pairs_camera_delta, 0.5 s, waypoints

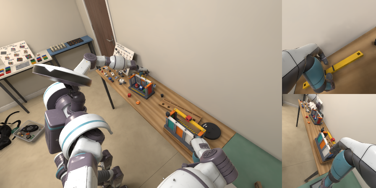R 259 304 694, 11 72 68, 13 -69 71, 119, tips 21 -14 152, 30 130 154, 6 130 154. L 42 -201 1746, 13 70 70, -78 51 -37, 18, tips 24 -31 133, 25 -85 135, 9 -54 93. Camera 1065, -11 -72 -68

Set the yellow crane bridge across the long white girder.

R: position x=+0 y=+0 z=+0 rotation rx=+0.0 ry=+0.1 rz=+0.1 thumb thumb_x=+0 thumb_y=+0 thumb_z=+0 index index_x=+0 index_y=+0 index_z=+0 middle middle_x=+0 middle_y=+0 middle_z=+0 | L: position x=+1 y=+11 z=+11 rotation rx=+0.1 ry=+0.1 rz=+0.0 grip=+1 thumb thumb_x=+0 thumb_y=+0 thumb_z=+0 index index_x=-1 index_y=+0 index_z=+0 middle middle_x=+0 middle_y=+0 middle_z=+0
